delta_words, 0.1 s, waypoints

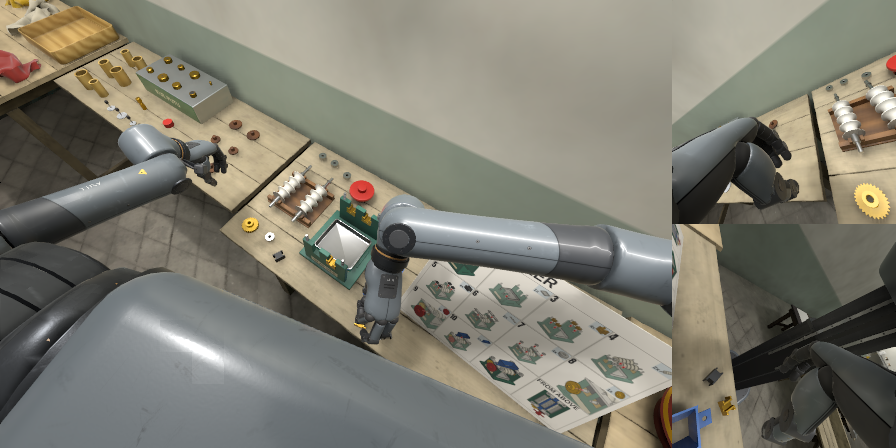R 67 578 128, -31 95 0, 1 0 -100, 69, tips 17 5 124, 28 92 125, 6 89 125, -13 40 67. L -320 579 483, -1 100 0, -21 0 -98, 27, tips 17 -25 124, 26 -69 125, 6 -68 124, -13 -41 66. Base. Head 22 60. Camera 1548, 0 87 50, 100 0 0

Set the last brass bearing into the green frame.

R down 20 cw 4 close 8t500504500i500495500m500495500r500499500 L left 1 open 1t500500500i500500500m500500500r500500500 B500500500 E501498
